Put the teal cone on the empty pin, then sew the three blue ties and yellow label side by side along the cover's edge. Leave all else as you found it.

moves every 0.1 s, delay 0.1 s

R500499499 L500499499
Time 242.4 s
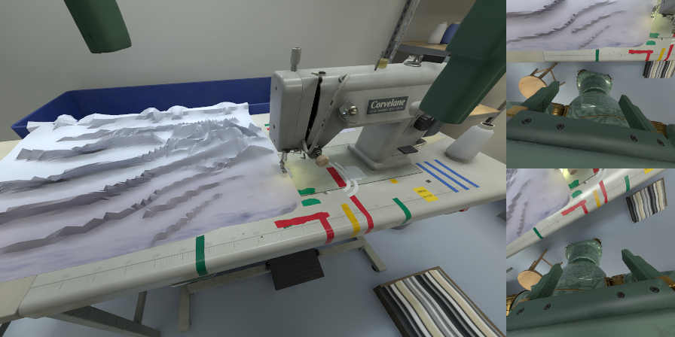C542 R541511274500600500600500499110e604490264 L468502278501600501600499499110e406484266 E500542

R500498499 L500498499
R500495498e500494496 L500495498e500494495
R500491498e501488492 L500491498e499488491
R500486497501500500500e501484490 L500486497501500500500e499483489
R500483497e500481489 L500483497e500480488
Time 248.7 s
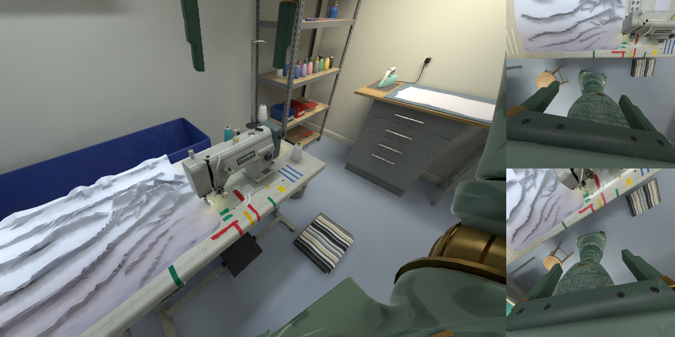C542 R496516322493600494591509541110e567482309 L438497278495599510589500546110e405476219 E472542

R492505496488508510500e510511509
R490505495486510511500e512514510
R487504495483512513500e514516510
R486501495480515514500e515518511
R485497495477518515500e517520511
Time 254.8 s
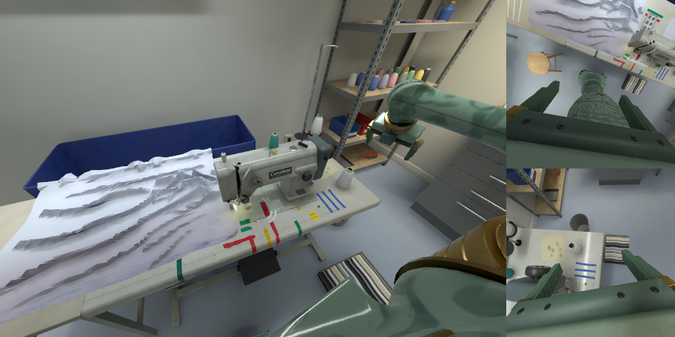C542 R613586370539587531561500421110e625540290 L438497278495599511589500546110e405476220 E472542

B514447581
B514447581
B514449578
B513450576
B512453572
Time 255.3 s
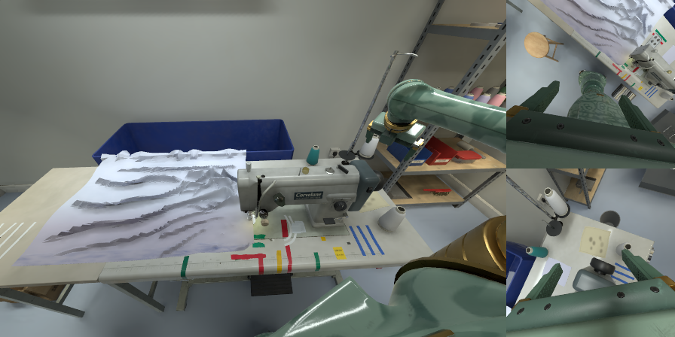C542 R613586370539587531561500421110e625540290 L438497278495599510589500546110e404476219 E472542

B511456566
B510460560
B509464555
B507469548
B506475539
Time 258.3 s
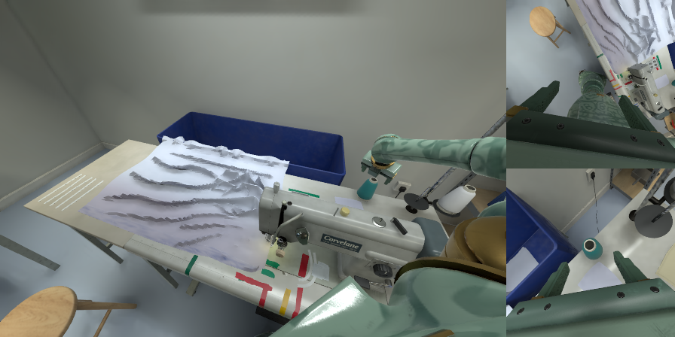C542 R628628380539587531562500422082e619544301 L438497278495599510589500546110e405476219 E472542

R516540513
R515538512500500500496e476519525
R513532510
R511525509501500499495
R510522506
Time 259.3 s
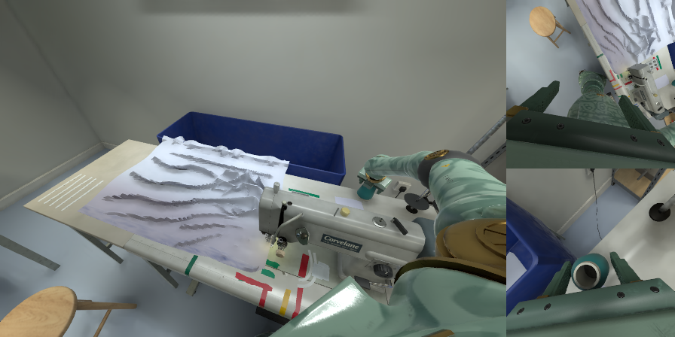C542 R638654388539587531562500421070e601562316 L438497278495599510589500546110e405476219 E472542

hold
R500500500
hold
R501497499
R501480500500500500493
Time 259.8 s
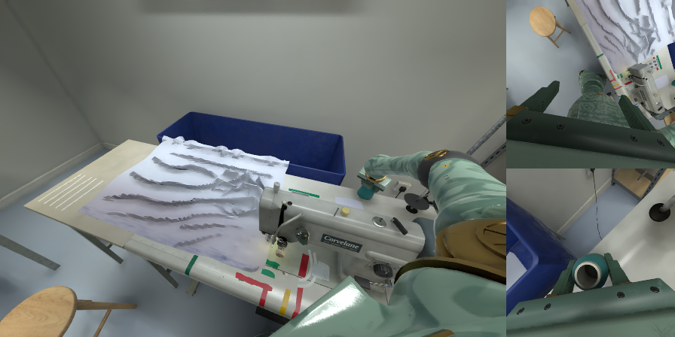C542 R638654389539587531562500421050e601562317 L438497278495599510589500546110e405476219 E472542

R500461500500500500504
R499452499
R500451499
R500452500
R501455500
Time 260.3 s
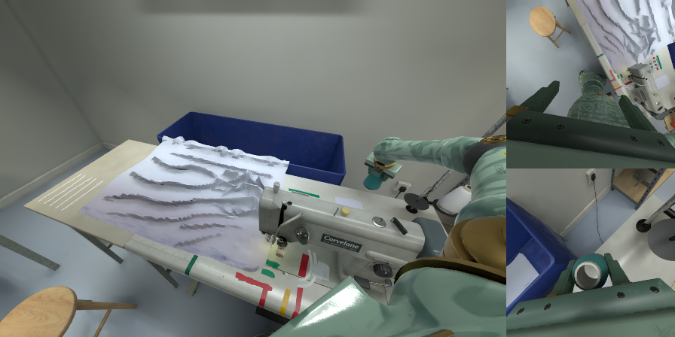C542 R638630388539587531562500421050e613547308 L438497278495599510589500546110e405476219 E472542

R501472500
R500490500
hold
hold
hold
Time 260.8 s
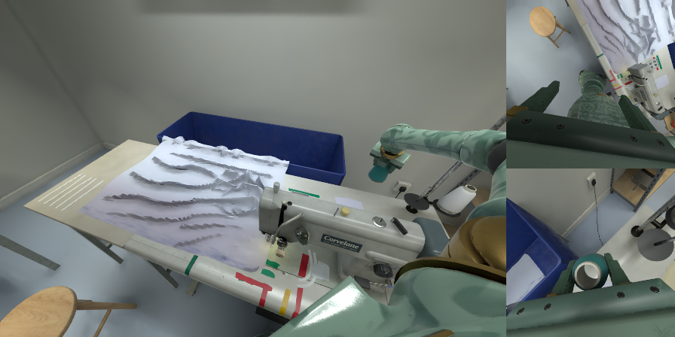C542 R639623388539587531562500421050e615545306 L438497278495599510589500546110e405476219 E472542

R498498500500499500500
R495498502500498500500
R491499504500498500500
R487499505500497500500
R484498506500495500500
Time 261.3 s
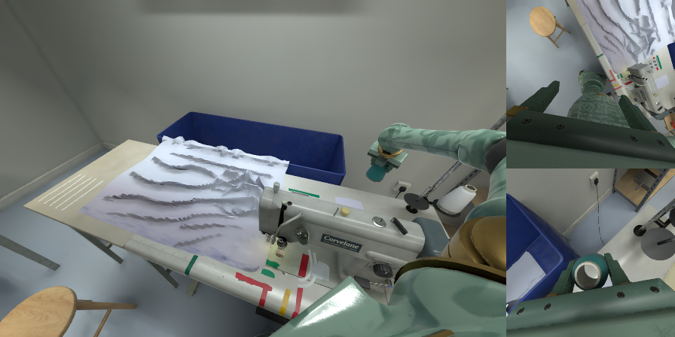C542 R636623390538587532564500423050e615545306 L438497278495599510589500546110e405476219 E472542

R481498507500494500500
R478499508501494500500e497505503
R475499509501493500500e497507504
R472500509500492500500e496507504
R469499509500491500500e496508503
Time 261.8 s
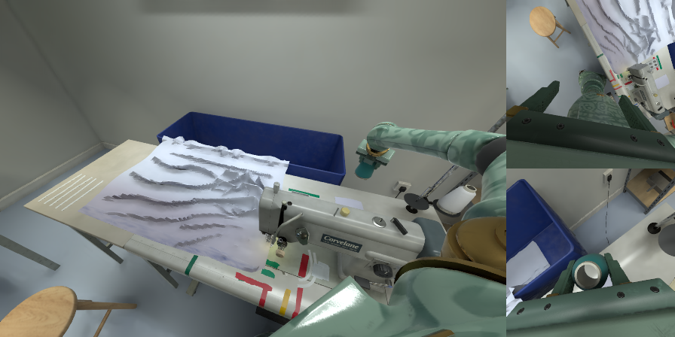C542 R624623395534587536573500431050e613547308 L438497278495599510589500546110e405476219 E472542

R469500507500491500500e496509503
R468501506500491500500e496510502
R468501505500491500500e496511502
R469501503500491500500e497513500
R471501502500491500500e497514499
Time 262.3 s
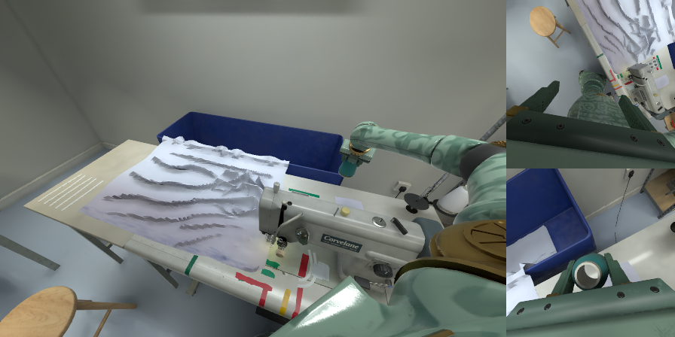C542 R605624399527587542584500446050e611554310 L438497278495599510589500546110e405476219 E472542

R474501500500492500500e498514497
R478500498501492500500e499516496
R483500496501493500500e501518492
R490499495500494500500e501517492
R495498494500495500500e502517490
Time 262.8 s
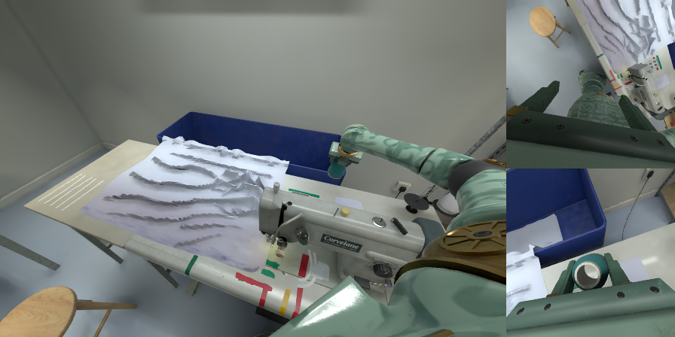C542 R595625398521587545591500458050e610561308 L438497278495599510589500546110e405476219 E472542

R502496492500497500500e504516487
R509496490500498500500e505516485
R516495490e506514483
R522494489e507512481
R527493487501501500500e508510480
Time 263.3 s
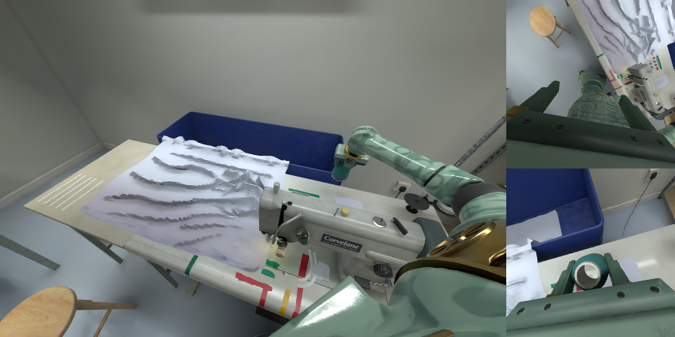C542 R599623393519587546593500462050e612569301 L438497278495599510589500546110e405476219 E472542

R531491486501502500500e508509479
R534490484500502500500e508508479
R536489483500503500500e508506480
R537488482500504500500e508504480
R538486481500504500500
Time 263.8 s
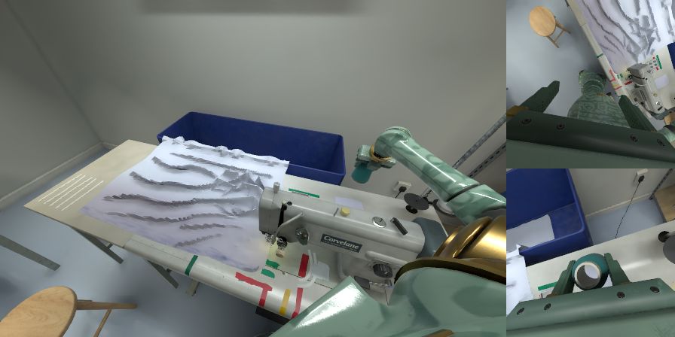C542 R619618383520587545591501458050e618574287 L438497278495599510589500546110e405476219 E472542

R537485481500504499500
R536485481500504499500
R534484482500504500500e507496485
R531484482500504500500e507495486
R527484484500503500500e505496488
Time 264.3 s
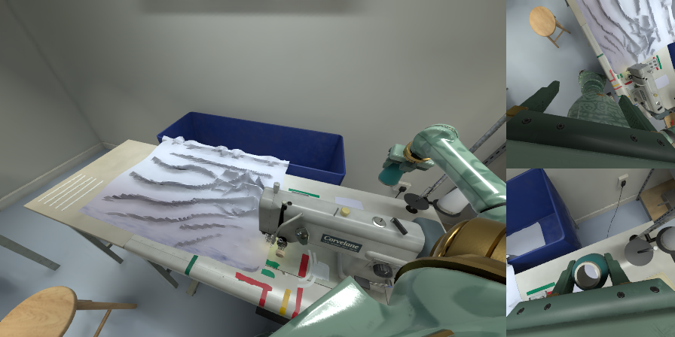C542 R636611374523587544588500453050e621574279 L438497278495599510589500546110e405476219 E472542

R524486485500503500500e504497490
R520488487e504496491
R516490489500502500500e504496493
R512492492e503496495
R507495495
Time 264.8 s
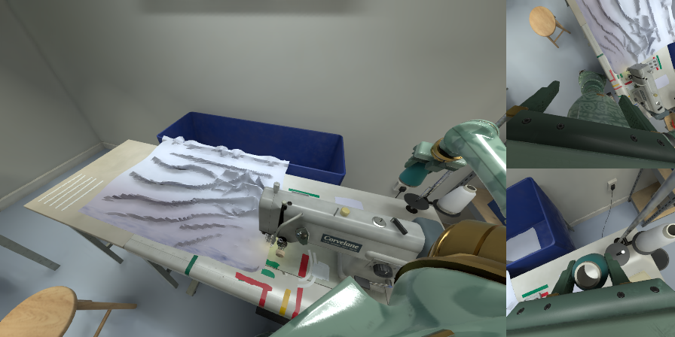C542 R648604366525587543586500449050e623572273 L438497278495599510589500546110e405476219 E472542

R503497498
R501498499
hold
hold
R513500498
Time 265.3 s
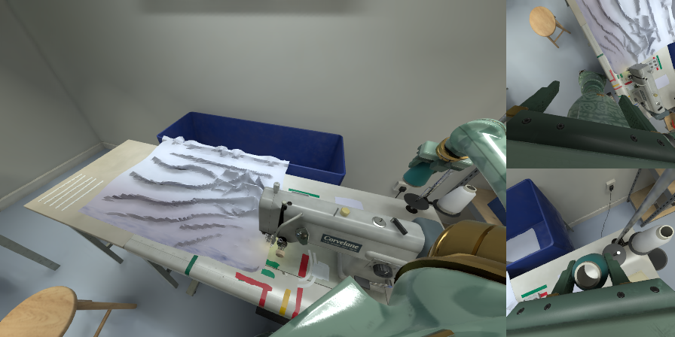C542 R649604366525587543586500449050e623572272 L438497278495599510589500546110e405476219 E472542

R526501496
R532502494
R532503494500501499500
R526508495
R519515497
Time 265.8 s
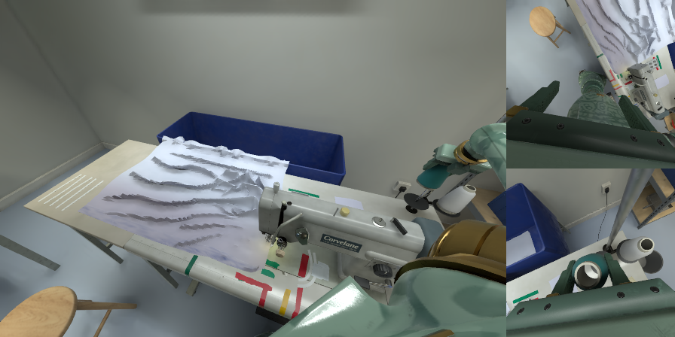C542 R663605364525587543586500449050e623571274 L438497278495599510589500546110e405476219 E472542

R511526498
R504535499
R500538499
R499534500
R499526499
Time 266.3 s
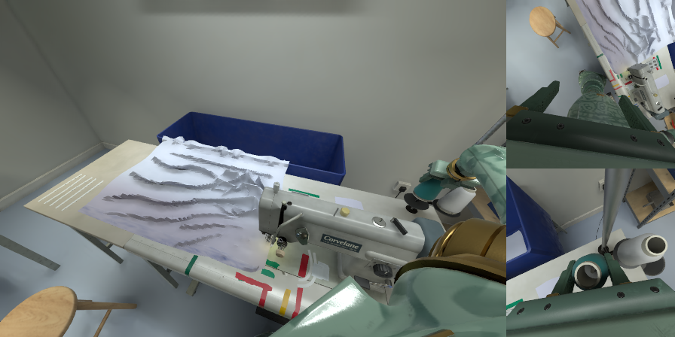C542 R667624363526587543586500449050e621576275 L438497278495599510589500546110e405476219 E472542

R499517499
R499508499
hold
hold
R500501500
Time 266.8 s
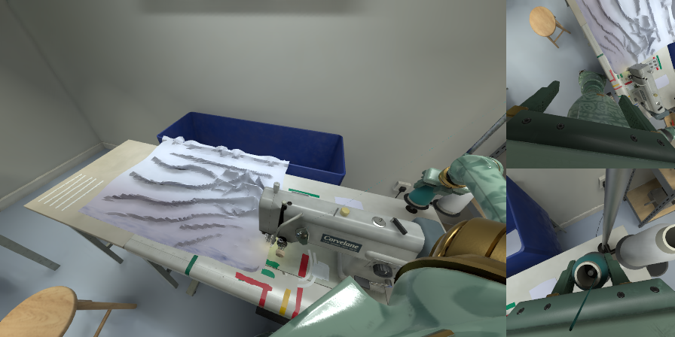C542 R667628363526587543586500449050e620578275 L438497278495599510589500546110e405476219 E472542

hold
R500501500500500500522
hold
hold
hold
R498498497
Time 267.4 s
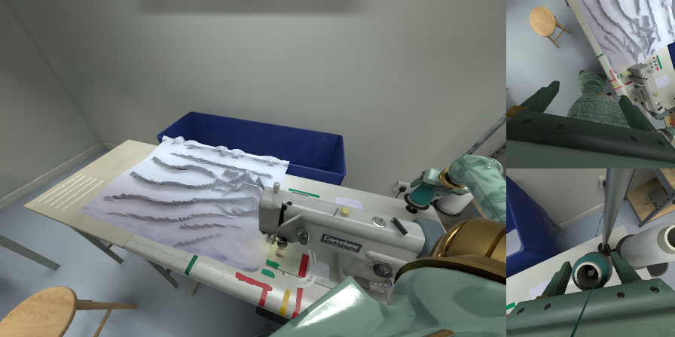C542 R667629363526587543586500449072e620578275 L438497278495599510589500546110e405476219 E472542

R489492482
R481486467500499500496
R482482465501496501500
R486482473501492502488
R490483482500488503500
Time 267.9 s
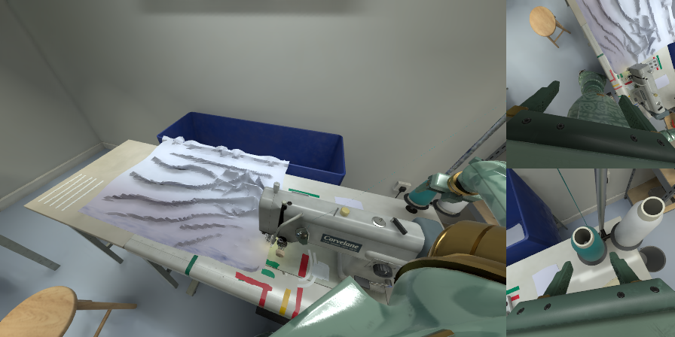C542 R660623351523586545588501452060e620581261 L438497278495599510589500546110e405476220 E472542

R494484489500484504493
R496484493501483504500
R495485492501482505493
R494488492501483505500
R494492493502483504495
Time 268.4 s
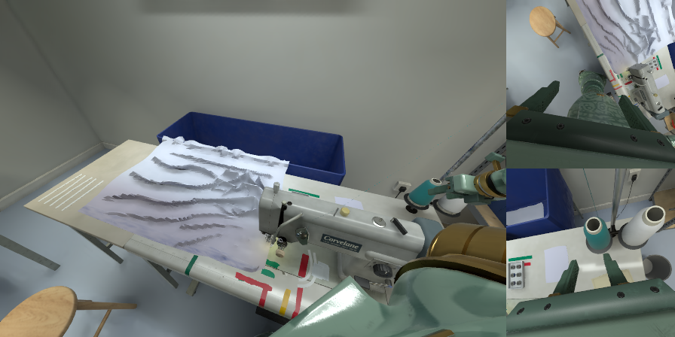C542 R656614345500587550598509483046e622578255 L438497278495599510589500546110e405476219 E472542

R494496494503483501500
R494499494504483499496
R493503495505484499500
R492507495506484499495
R491510495506483498500
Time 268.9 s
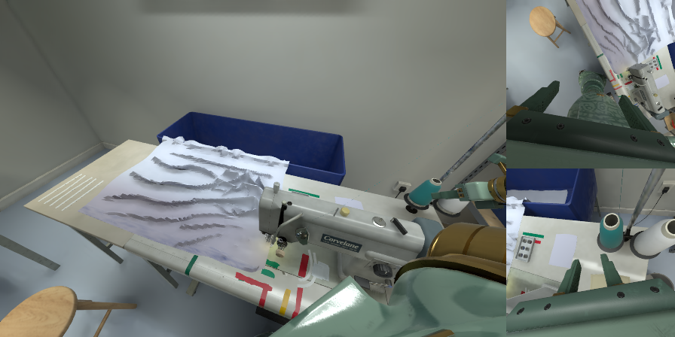C542 R653614342485583554599510512032e621579254 L438497278495599510589500546110e405476219 E472542

R491512496506483498496
R491513496505484498500
R492512495505484498496
R492511495506484498500
R492511496506485498500
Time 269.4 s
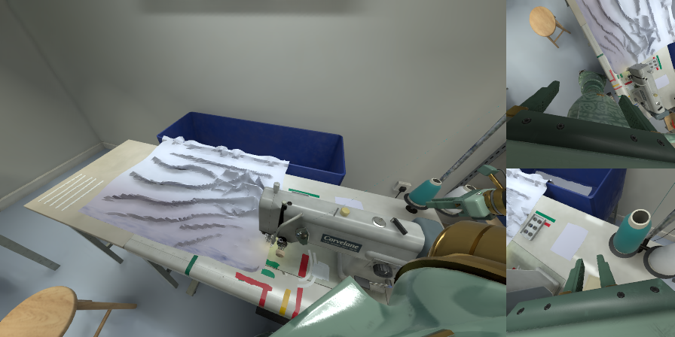C542 R648620340471578555590503543024e618584254 L438497278495599510589500546110e405476219 E472542

R495507497503491498500
R498502499501497499500
hold
hold
hold
B501502495
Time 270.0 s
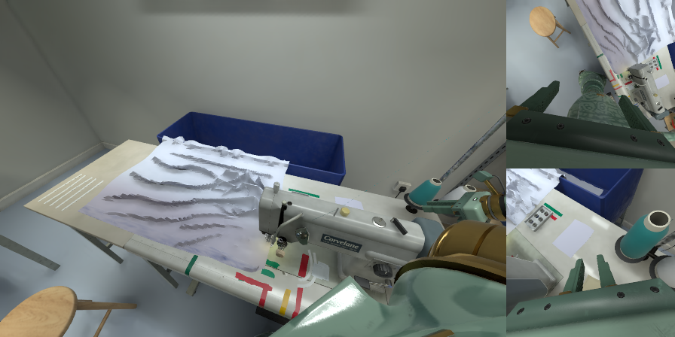C542 R646623339466576555585499553024e617586255 L438497278495599510589500546110e405476219 E472542

B503506486
B505511475
B507515465
B510519455
B512523447
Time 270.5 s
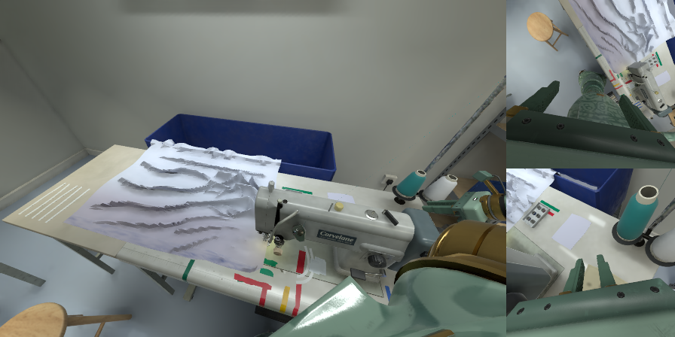C542 R646623339466576555585499553024e617586257 L438497278495599510589500546110e406476218 E472542

B513525441
B515528434
B516530428
B517532425
B518532422
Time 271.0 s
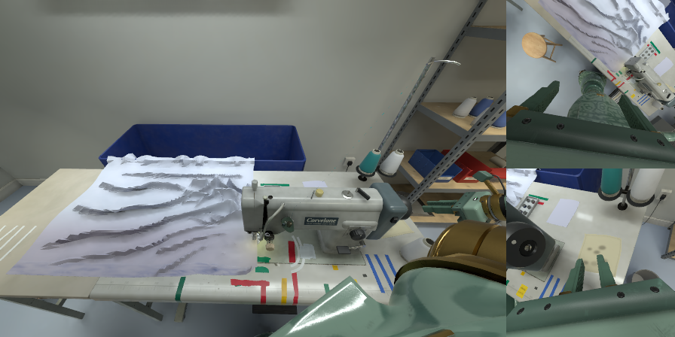C542 R646623339466576555585499553024e618586258 L438497278495599510589500546110e407476217 E472542

B519533419
B518533421
B517533424
B517532425
B516529430
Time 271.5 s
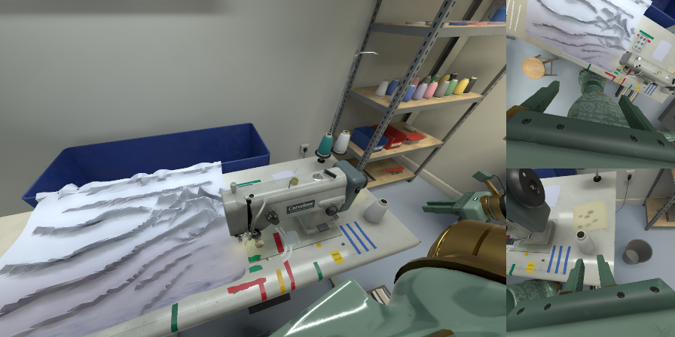C542 R646623339466576555585499553024e618586258 L438497278495599510589500546110e407476217 E472542

B515527434
B513525441
B511522449
B509518457
B507514468
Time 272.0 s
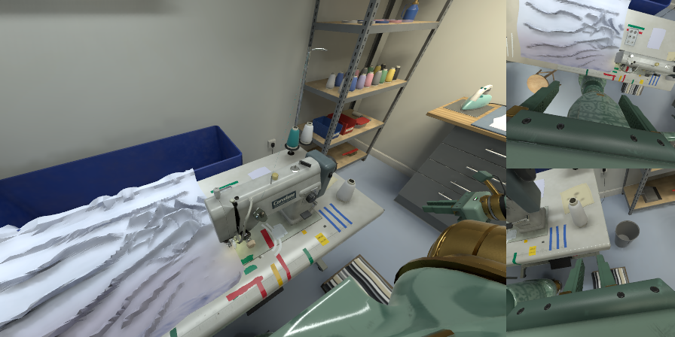C542 R646623339466576555585499553024e617586257 L438497278495599510589500546110e406476218 E472542

B505510477
B502505487
hold
hold
hold
